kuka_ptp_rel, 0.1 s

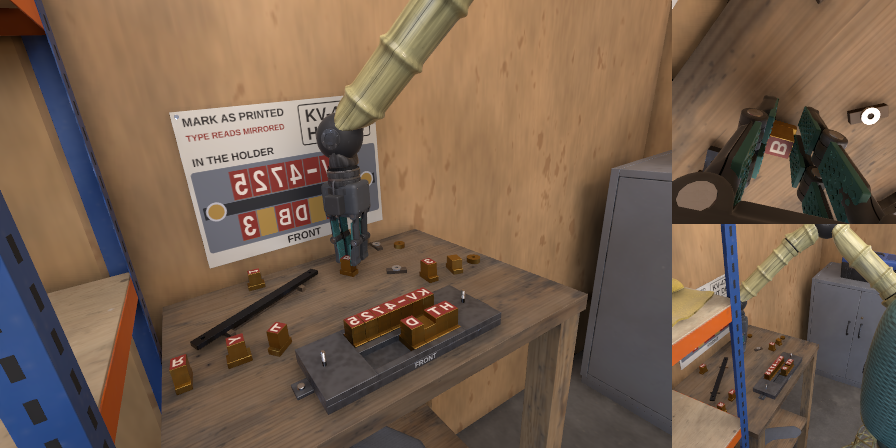R joints 129 4 28 94 -34 -46 101, 778 -17 44, -1 1 -100, -86 -50 0, 23. Torso joints 596. Base. Camera 210 240 316, 88 -36 -32, -41 -91 -11

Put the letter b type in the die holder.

PTP_REL {A1 0.69, A2 0.15, A3 0.19, A4 -0.08, A5 0.45, A6 -0.78, A7 -0.32}
GRIP(0.0)
